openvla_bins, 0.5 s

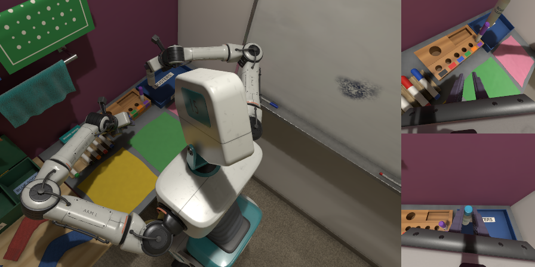R -233 -314 1169, -54 -8 84, 73 -55 42, 23. L -316 -39 1118, 13 0 99, 93 -35 -12, 26. Base. Camera 1799, 8 -53 -85

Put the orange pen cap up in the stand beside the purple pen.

128 128 128 128 128 128 0 46 169 85 82 54 70 51 128 128 128
